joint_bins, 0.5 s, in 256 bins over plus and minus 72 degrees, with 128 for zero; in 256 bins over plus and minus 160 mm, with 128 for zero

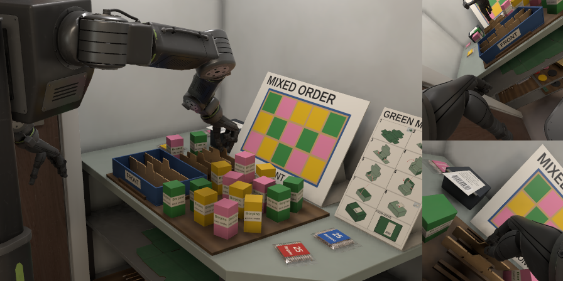R joints 80 17 -122 63 52 -52 99, 647 -154 72, 0 0 -100, 90 -43 -1, 0, tips 13 31 105, 20 43 106, 5 44 105, -8 34 55, -18 33 50. L joints -45 8 -9 140 0 -62 0, 240 156 53, -8 0 -100, -98 21 8, 81, tips 13 10 103, 18 -89 104, 3 -90 105, -11 -90 102, -24 -88 86. Torso joints 798. Base. Camera -823 -977 678, 81 48 -33, 51 -86 0

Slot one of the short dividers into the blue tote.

136 132 128 138 131 123 127 0 128 132 126 127 125 127 128 125 127 128 128 126 128 128 125 128 128 128 128 128 129 128 255 128 128 128 128 128 128 128 128 128 128 128 128 128 128 128 129 128 128 128
